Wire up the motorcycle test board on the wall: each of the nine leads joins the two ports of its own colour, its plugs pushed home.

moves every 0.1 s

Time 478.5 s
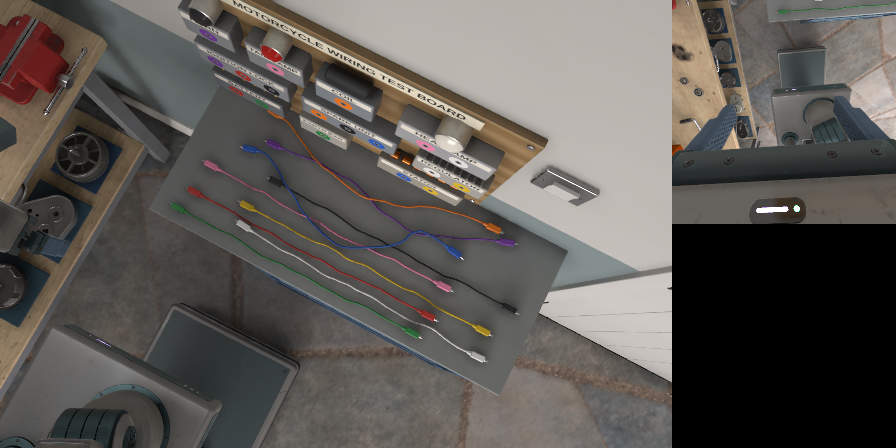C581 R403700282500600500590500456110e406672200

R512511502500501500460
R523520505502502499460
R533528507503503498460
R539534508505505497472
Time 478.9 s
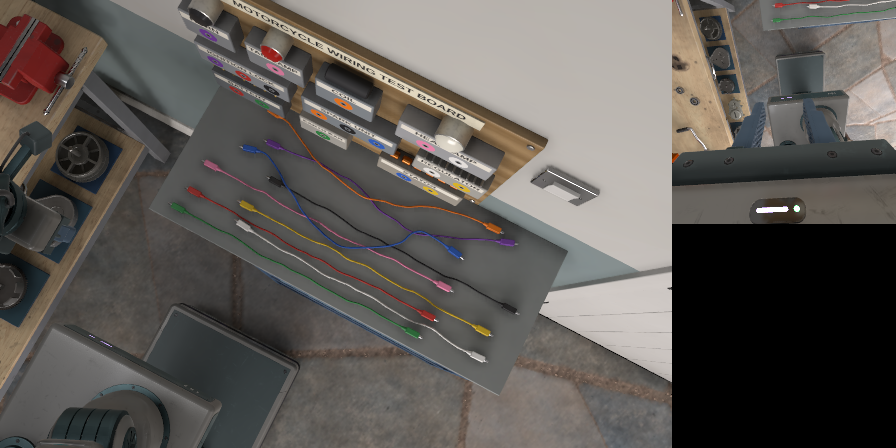C581 R412708284502600502589499454031e406672198

R541537509506507496500
R541537508507509496500
R541536508508509495500
R542536508507509495500
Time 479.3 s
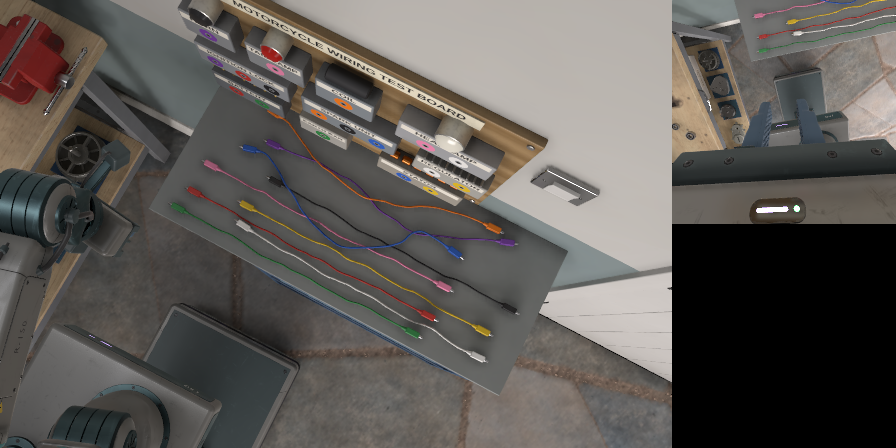C581 R429724288508599511583500444028e406673196

R542537509507508495500
R542537509507508494500
R542537509507508494500
R541537509506509494500
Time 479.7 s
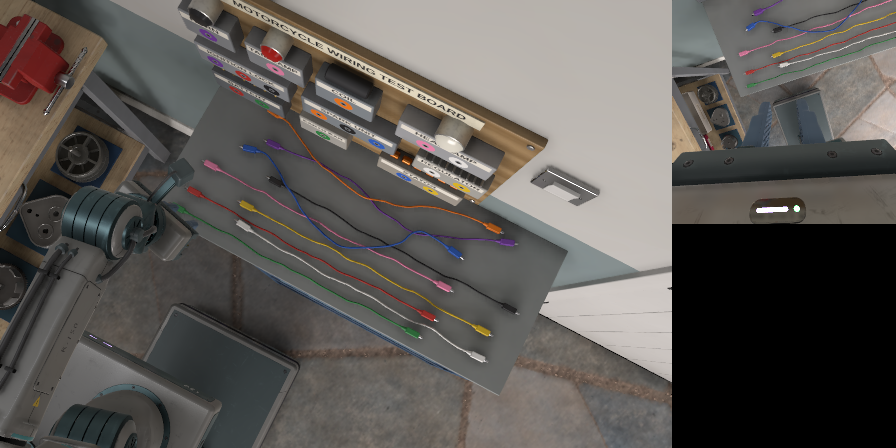C581 R447739292517597519575500434028e406672199

R542537509506509494500
R541537509506509493500
R541536508506509493500
R541537509506508493500
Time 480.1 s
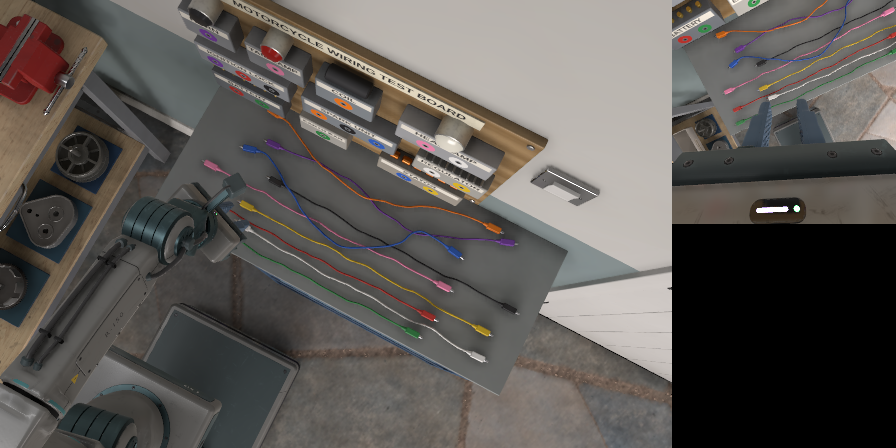C581 R464755296528593524566500425028e409672208

R542537509506508493500
R542537509505509493500
R541536509505509493500
R541537509505509493500
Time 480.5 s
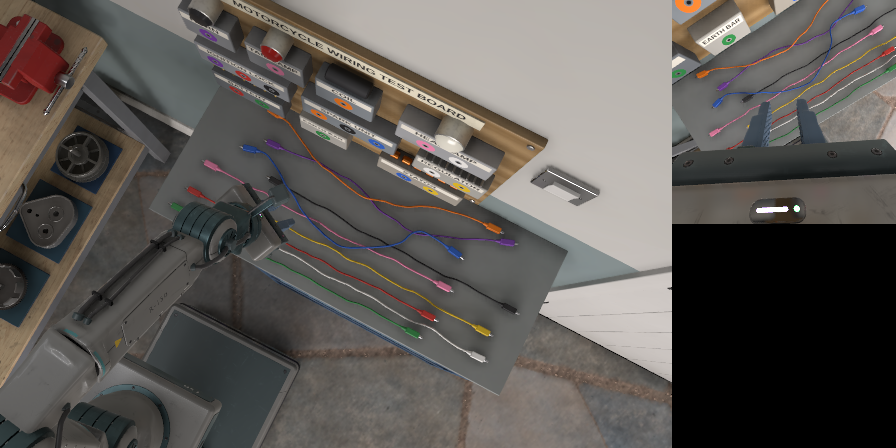C581 R481771300539588527557500418028e415674222

R541537509505508492500
R542537510504508492500
R541536510504509492500
R541536510504509492500
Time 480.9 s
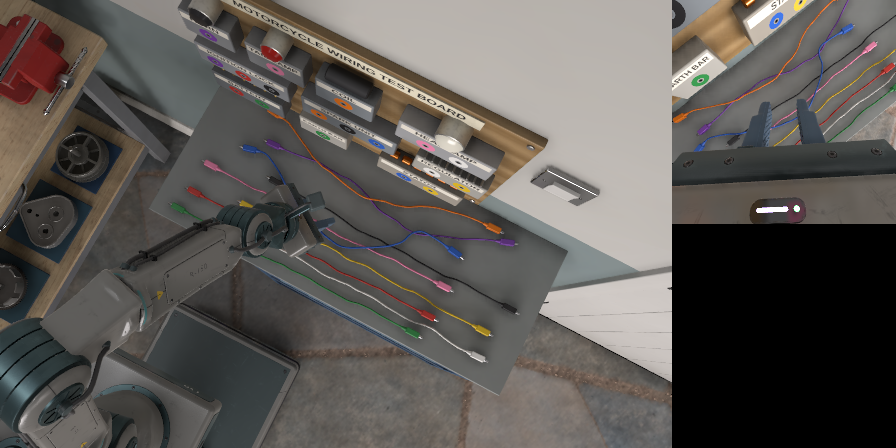C581 R499786303551582526546500411028e420681242

R541536510504508492500
R542535511504508491500
R542535511503508491500
R540535511503508491500
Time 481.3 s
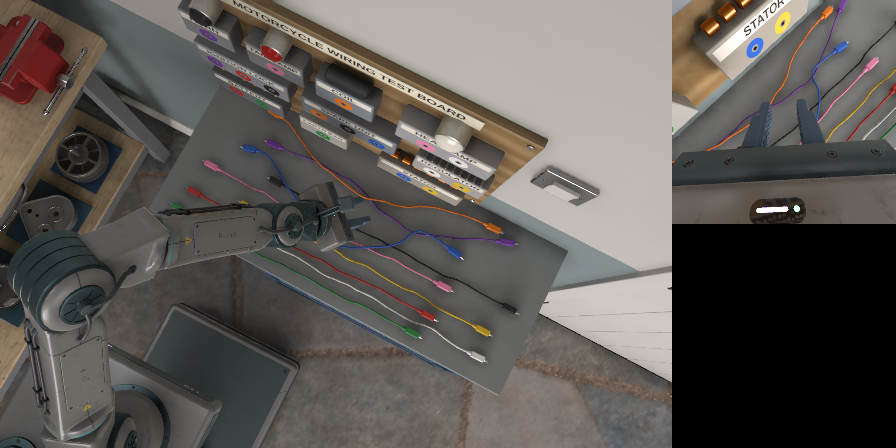C581 R516802307563574523535500406028e420698269

R540536510503508492500
R539535510502506494500
R536532510501504495500
R527525508501502497500
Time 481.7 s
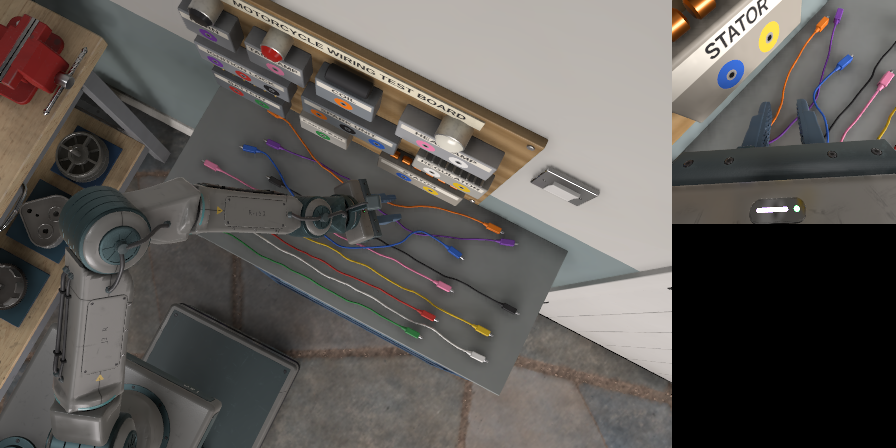C581 R532817311571568519526500404028e425719285

R517516505
R508507503
hold
hold
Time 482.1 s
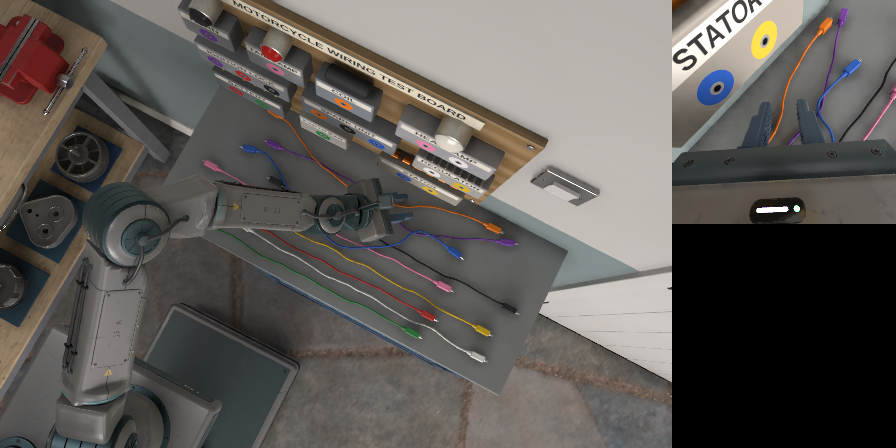C581 R537821312572567519526500403028e428725287

R499500500
R500501500
R500507503
R500513506
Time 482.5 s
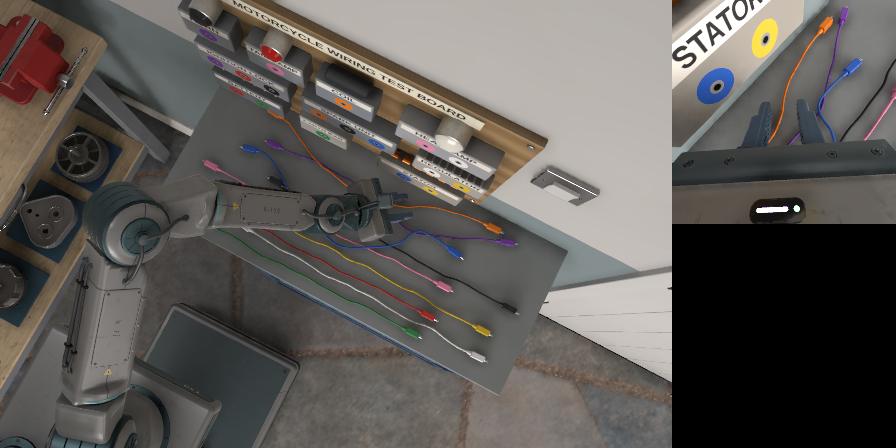C581 R536822313572567519526500403028e428726288

R501521508
R501525507
R500522504
R500514502
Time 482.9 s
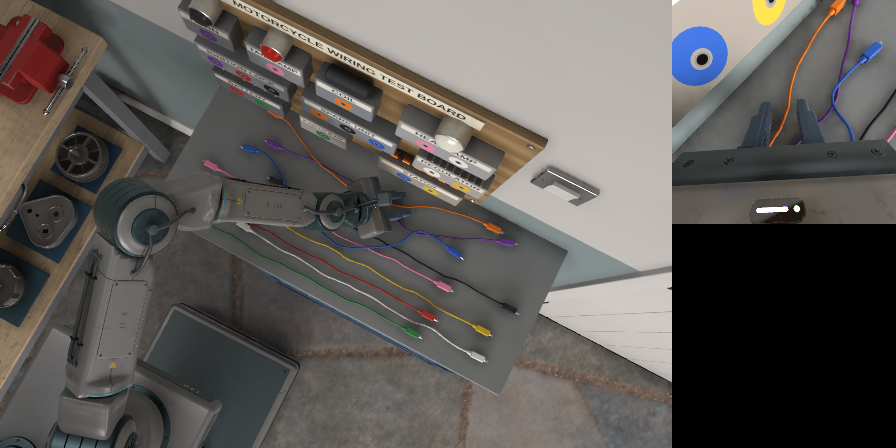C581 R537831315572567519525500403028e429734292

R500506500
hold
R500500500500501500472
hold
